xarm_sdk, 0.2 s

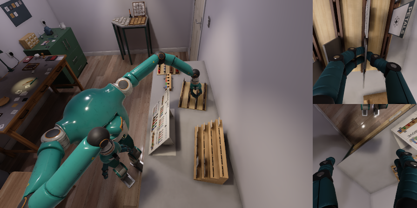R 352 -119 366, 0 0 -100, 0 100 0, 126, tips 0 -75 146, 12 74 147, -12 74 147. L 338 709 72, 14 6 -99, 90 40 15, 0, tips 0 9 147, 12 -8 147, -12 -7 148. Base. Camera 686 -172 1041, -45 48 -76, 79 61 -8
right.set_servo_cartesian([352.1, -119.4, 365.6, 179.9, 0.1, 179.9])
right.set_gripper_position(850)
right.move_thumb(0.0, -74.9, 145.6)
right.move_index(11.5, 73.6, 146.7)
right.move_middle(-11.5, 73.6, 146.7)
left.set_servo_cartesian([338.2, 709.4, 72.0, 171.1, 0.2, 113.8])
left.set_gripper_position(0)
left.move_thumb(0.0, 9.4, 146.5)
left.move_index(11.5, -7.7, 147.1)
left.move_middle(-11.5, -7.4, 147.7)
base.move(0.0, 0.0, 0.0)

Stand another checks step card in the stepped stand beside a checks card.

right.set_servo_cartesian([352.0, -119.3, 366.2, 179.9, 0.1, 179.9])
left.set_servo_cartesian([338.2, 708.0, 81.0, 171.1, 0.2, 113.8])
left.move_thumb(0.0, -18.6, 128.5)
left.move_index(11.5, 11.3, 136.1)
left.move_middle(-11.5, 12.6, 135.6)
base.move(0.0, -0.1, 0.0)
